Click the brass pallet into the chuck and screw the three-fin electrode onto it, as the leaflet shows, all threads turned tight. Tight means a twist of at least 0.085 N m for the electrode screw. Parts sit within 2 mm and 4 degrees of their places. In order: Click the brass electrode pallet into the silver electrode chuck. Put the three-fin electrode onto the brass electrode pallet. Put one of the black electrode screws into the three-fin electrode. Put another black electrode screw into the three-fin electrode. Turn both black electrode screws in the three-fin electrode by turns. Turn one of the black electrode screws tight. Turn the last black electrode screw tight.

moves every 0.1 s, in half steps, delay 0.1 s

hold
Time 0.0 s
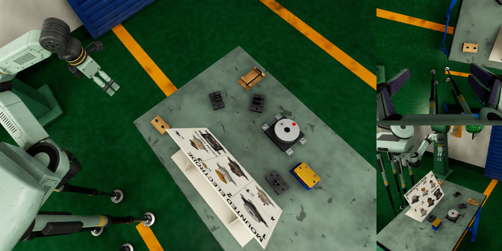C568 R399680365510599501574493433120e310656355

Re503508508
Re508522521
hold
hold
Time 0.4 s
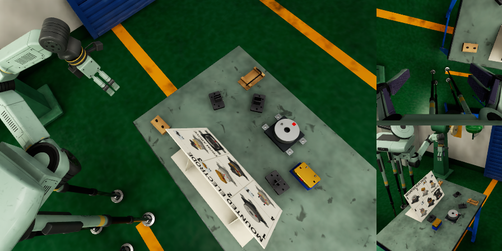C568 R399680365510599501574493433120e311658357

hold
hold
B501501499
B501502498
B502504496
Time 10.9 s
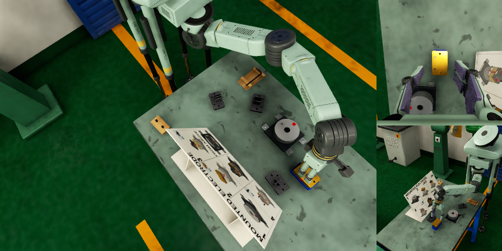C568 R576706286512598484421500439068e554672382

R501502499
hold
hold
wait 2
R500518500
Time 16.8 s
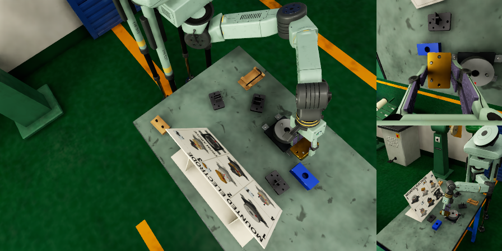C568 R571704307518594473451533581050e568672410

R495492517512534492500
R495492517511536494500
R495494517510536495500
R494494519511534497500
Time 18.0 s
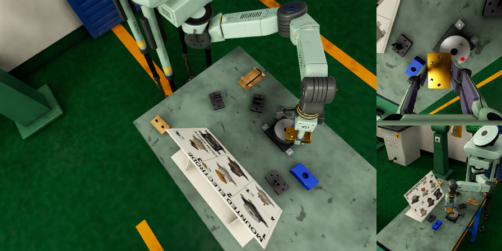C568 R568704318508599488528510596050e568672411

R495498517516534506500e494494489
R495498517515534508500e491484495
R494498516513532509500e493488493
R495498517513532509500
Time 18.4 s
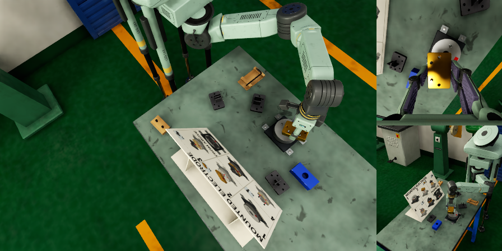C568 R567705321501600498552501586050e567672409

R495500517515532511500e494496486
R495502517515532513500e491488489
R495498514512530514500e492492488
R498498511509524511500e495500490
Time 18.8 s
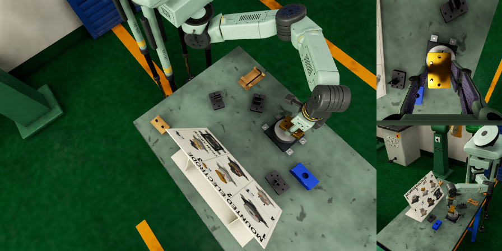C568 R566706325494600508569498573050e566671406

R498498509506516508500
R499496504504508504500
R499494501
hold
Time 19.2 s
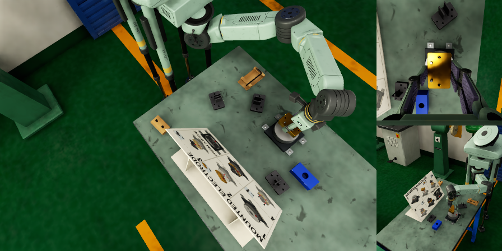C568 R566707327488598516580500560050e565671404

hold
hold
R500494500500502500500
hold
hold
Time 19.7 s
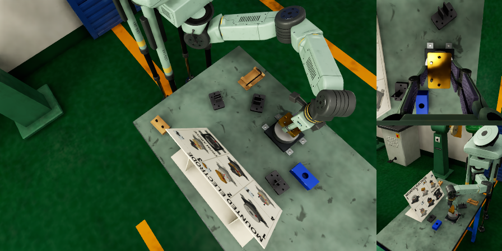C568 R566707327488598516580500560050e565671404

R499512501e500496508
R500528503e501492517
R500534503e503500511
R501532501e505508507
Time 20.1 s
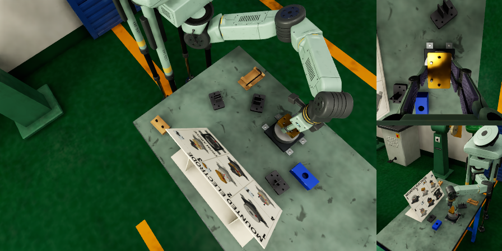C568 R565711327488598516580500559050e566670405

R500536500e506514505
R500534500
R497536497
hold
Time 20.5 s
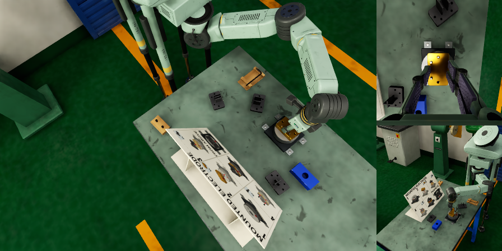C568 R566714328490598515580499560039e566671407

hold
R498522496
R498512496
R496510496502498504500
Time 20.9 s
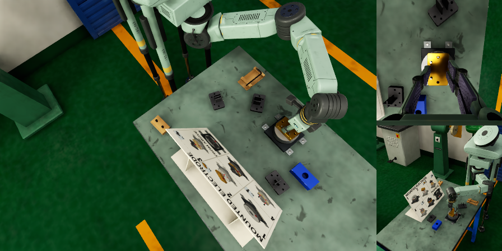C568 R566714328490598516580498560039e566671407

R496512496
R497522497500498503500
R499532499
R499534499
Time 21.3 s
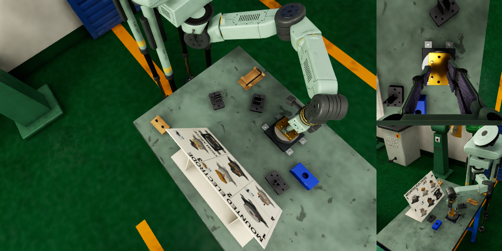C568 R566714328490598516579498561039e566671406

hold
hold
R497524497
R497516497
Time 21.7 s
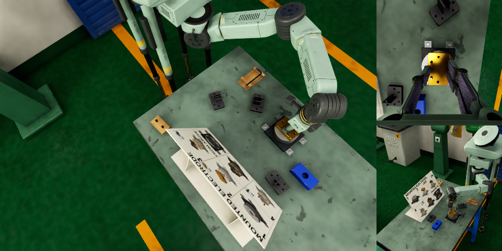C568 R566714328491598515579498561039e566671407

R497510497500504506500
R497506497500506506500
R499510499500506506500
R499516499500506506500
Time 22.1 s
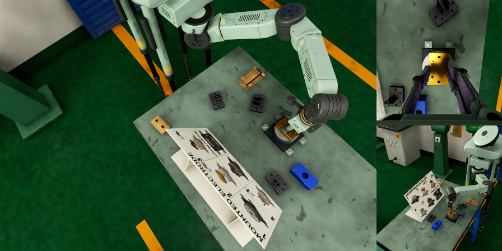C568 R566714327490598516580499560039e566671406

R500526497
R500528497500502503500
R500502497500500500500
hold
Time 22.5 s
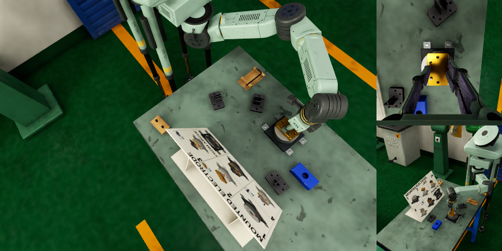C568 R566714328491598516581498558038e566671406

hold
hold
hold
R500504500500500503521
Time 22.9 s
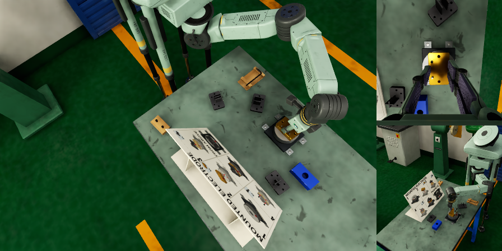C568 R566714327490598516581499558038e566671406

hold
hold
hold
hold
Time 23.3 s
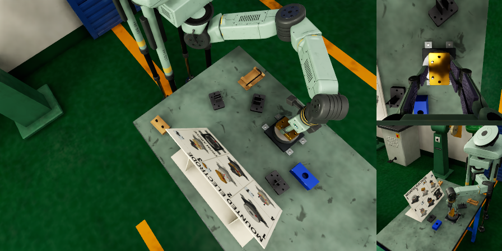C568 R566714327489598516581500558055e566671406

hold
hold
R500508500
R500516500501498501500
R500520500
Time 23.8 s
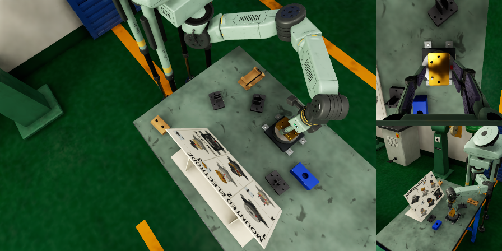C568 R566714327489598516581500558060e566672406

R500518497500498503500
hold
R500502500
R499500501500500500479
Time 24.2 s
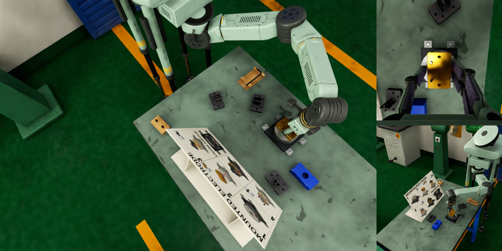C568 R566718327487598516580501559060e567674406

hold
hold
hold
hold
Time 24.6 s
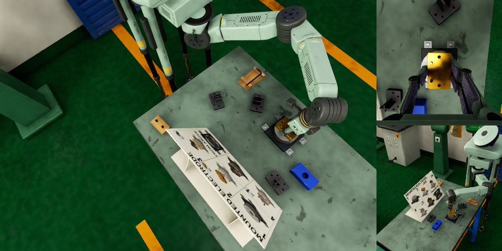C568 R566718327487598516580501559050e567674406

hold
hold
hold
R500498500
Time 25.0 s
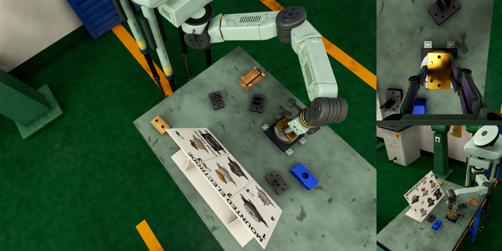C568 R566718327487598516580501559050e567674406

R501496499
hold
hold
R500496500500500500510
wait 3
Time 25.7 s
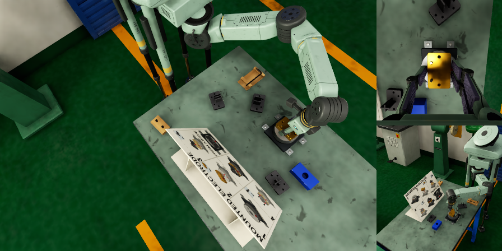C568 R566718327487598516580501560059e567674406

hold
hold
R500480500
R500460500499500499500
R490454505493502493500
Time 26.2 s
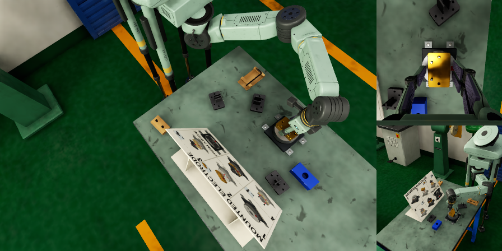C568 R566716327487598516580501560060e567673406

R482464511485502489500
R475478515478504486500
R470490519474506482503
R466494520471506479500
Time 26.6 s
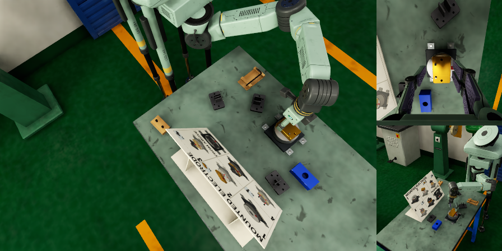C568 R561708330497600503582501557060e567668414

R466494520469506480500
R463494523469506480500
R457496526472506480500e512524559
R442498537476510481500e511530553
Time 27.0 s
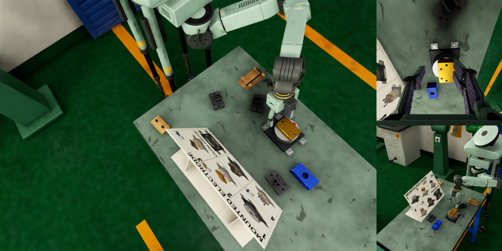C568 R554707335513597481584499554063e568666430

R426502546479512484500
R416506554488514492503
R411510557497514497500
R410516559504514504500
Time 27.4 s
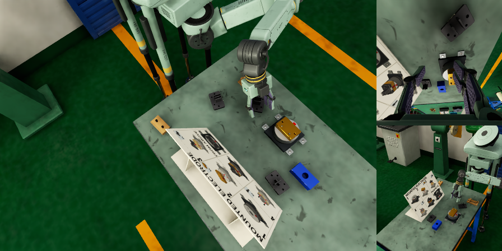C568 R537708345520592466589497546065e570670441

R410518559510514507500
R411522557516514509500
R412526556520514510500
R415530555526516513500
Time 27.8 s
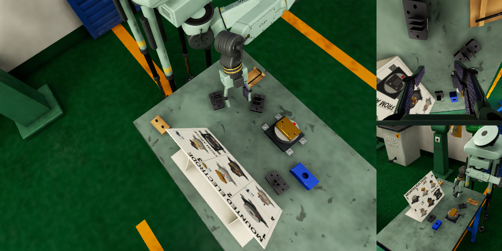C568 R518712358514595471593498536066e569669442

R421532552529514513500
R437528540528510511500
R456518528520508510500
R478510515
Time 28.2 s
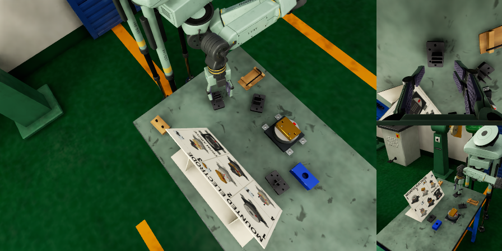C568 R503718368505599488596499528066e569667434

R493504505504502504500
hold
hold
hold
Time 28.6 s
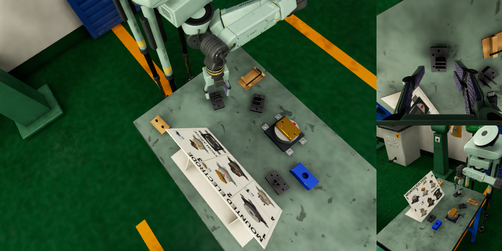C568 R501719369502600491597500526066e569667432

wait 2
R499514499506500500500
R499530499511500502497e499498483
R500546497513500504500
R500552497509500502493
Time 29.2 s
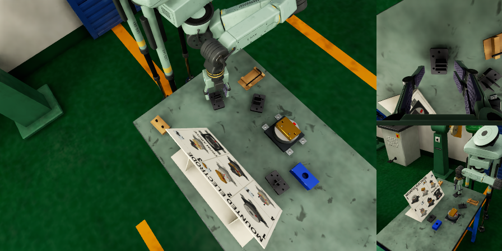C568 R501722369501600495597500526066e569667429

R499548499504500501500
R500534500
R501516501
R500506500500500500500
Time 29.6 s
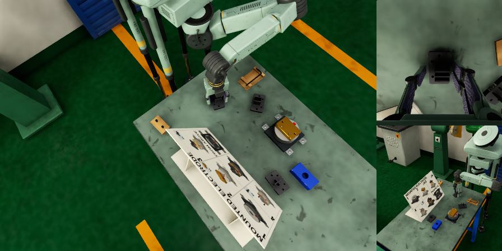C568 R501732368500600500597500526059e570670426

hold
R500500500500500500479
hold
hold
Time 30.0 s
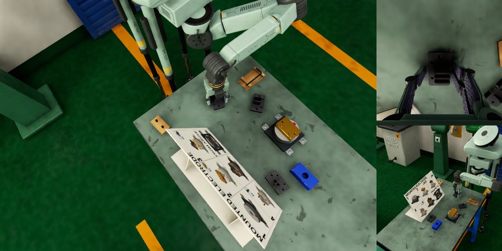C568 R501733368500600500596500526059e570671426

hold
hold
hold
hold
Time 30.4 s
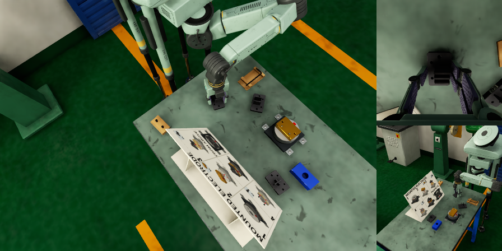C568 R501733368500600500597500526050e570671426

hold
hold
hold
R500482500
R500466500
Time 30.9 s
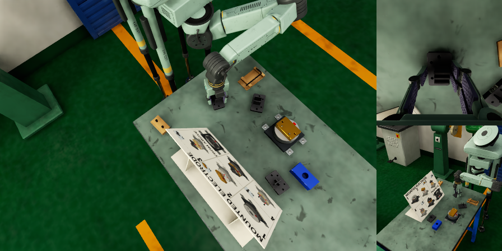C568 R501733368500600500597500526049e570671426

R500460500
R500464500
R500476500
hold
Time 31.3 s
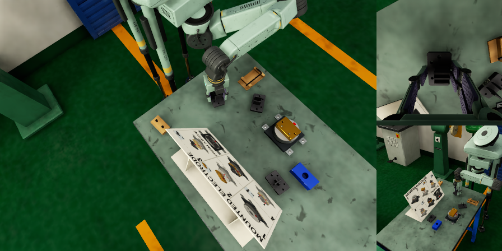C568 R501725368500600500597500526049e569668427

hold
hold
R510492492494498497500
R522484485488496495500
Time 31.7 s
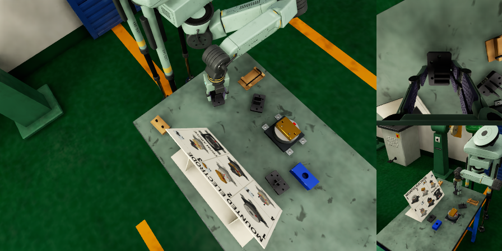C568 R501724368500600500596500526049e569668427

R534474477481494491500
R547466469474492490500e498494547
R558460463471490487500
R566458457471490487500
